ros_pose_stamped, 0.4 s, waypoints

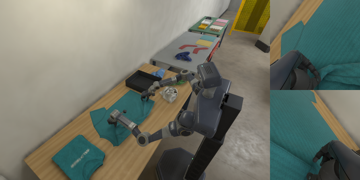R 603 -171 837, 0 0 -100, 88 47 0, 16, tips 15 25 125, 16 68 125, 7 44 74, -10 40 66, -21 39 59. L 654 271 837, -19 7 -98, -92 34 21, 0, tips 16 -41 122, 16 -54 124, 7 -45 63, -10 -43 56, -22 -42 51. Base. Camera 11 873 1987, 44 -63 -64, -82 -57 0
right_pose: {position: {x: 0.6033, y: -0.1712, z: 0.8367}, orientation: {x: 0.516, y: 0.857, z: 0.000, w: 0.001}}
right_gripper: {position: 0.0164}
right_thumb: {thumb_x: 0.0151, thumb_y: 0.0247, thumb_z: 0.1247}
right_index: {index_x: 0.0155, index_y: 0.0683, index_z: 0.1251}
right_middle: {middle_x: 0.0066, middle_y: 0.0439, middle_z: 0.0739}
right_ring: {ring_x: -0.0096, ring_y: 0.0403, ring_z: 0.0659}
right_little: {little_x: -0.0212, little_y: 0.0393, little_z: 0.0595}
left_pose: {position: {x: 0.6540, y: 0.2707, z: 0.8374}, orientation: {x: 0.568, y: -0.816, z: -0.084, w: 0.060}}
left_gripper: {position: 0.0000}
left_thumb: {thumb_x: 0.0164, thumb_y: -0.0413, thumb_z: 0.1224}
left_index: {index_x: 0.0165, index_y: -0.0544, index_z: 0.1238}
left_middle: {middle_x: 0.0066, middle_y: -0.0451, middle_z: 0.0625}
left_ring: {ring_x: -0.0098, ring_y: -0.0426, ring_z: 0.0561}
left_little: {little_x: -0.0217, little_y: -0.0416, little_z: 0.0513}
base: {forward: 0.0000, left: 0.0000, turn_left: 0.000}

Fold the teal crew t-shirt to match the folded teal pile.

right_pose: {position: {x: 0.6033, y: -0.1712, z: 0.8187}, orientation: {x: 0.516, y: 0.857, z: 0.000, w: 0.002}}
right_gripper: {position: 0.0167}
right_thumb: {thumb_x: 0.0152, thumb_y: 0.0245, thumb_z: 0.1240}
right_index: {index_x: 0.0153, index_y: 0.0686, index_z: 0.1253}
right_little: {little_x: -0.0210, little_y: 0.0393, little_z: 0.0596}
left_pose: {position: {x: 0.6536, y: 0.2709, z: 0.8377}, orientation: {x: 0.568, y: -0.816, z: -0.083, w: 0.058}}
left_thumb: {thumb_x: 0.0201, thumb_y: -0.0732, thumb_z: 0.1040}
left_index: {index_x: 0.0239, index_y: -0.0223, index_z: 0.1038}
left_middle: {middle_x: 0.0066, middle_y: -0.0452, middle_z: 0.0625}
left_ring: {ring_x: -0.0099, ring_y: -0.0428, ring_z: 0.0558}
left_little: {little_x: -0.0212, little_y: -0.0412, little_z: 0.0517}
base: {forward: 0.0002, left: -0.0001, turn_left: 0.000}
